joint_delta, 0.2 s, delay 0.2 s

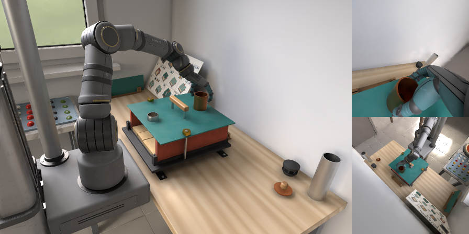R joints -72 28 -52 94 -19 54 100, 520 151 200, 21 11 -97, 50 -87 1, 67, tips 13 -1 104, 18 79 105, 3 79 105. Torso joints 515. Base. Camera -42 -590 601, 45 75 -48, 87 -50 4

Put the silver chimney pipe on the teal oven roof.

R516467490478488526455499t500501500i500500500m500501500 B500500500
